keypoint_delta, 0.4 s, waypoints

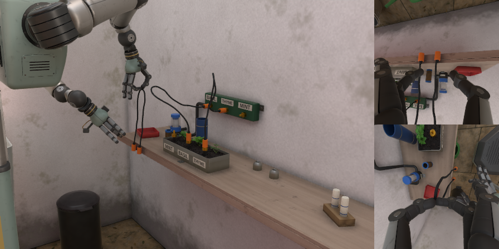R -202 263 1626, 22 96 16, -74 27 -62, 0, tips 0 -11 129, 23 78 145, 0 6 132, -23 78 145. L -312 460 1612, 67 70 23, -32 -1 95, 53, tips 0 36 145, 23 -98 133, 0 -34 146, -23 -98 133. Base. Camera 1349, 0 25 97, 100 -1 0

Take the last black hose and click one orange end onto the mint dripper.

R505500504501499500501499500t500505497i500501500m500490493r500500500 L553524442492493520508493516t500500500i500495495m500500500r500495495 B500500500
